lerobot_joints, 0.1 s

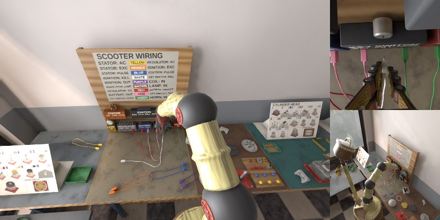R joints -2 18 29 88 -6 33 20, 676 13 95, 21 -5 -98, -22 -98 0, 11. Torso joints 212. Base. Camera 60 169 863, 73 -21 -65, -27 -96 0
{"j1.pos": -2.5, "j2.pos": 17.6, "j3.pos": 29.3, "j4.pos": 87.7, "j5.pos": -6.0, "j6.pos": 33.1, "j7.pos": 19.7, "grip.pos": 9, "t1.pos": 212.4, "forward.pos": 0.0, "left.pos": 0.0, "turn_left.pos": 0.0}

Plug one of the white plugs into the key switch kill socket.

{"j1.pos": -2.1, "j2.pos": 19.0, "j3.pos": 28.8, "j4.pos": 86.1, "j5.pos": -5.6, "j6.pos": 33.8, "j7.pos": 18.6, "grip.pos": 0, "t1.pos": 212.4, "forward.pos": 0.1, "left.pos": 0.0, "turn_left.pos": 0.0}
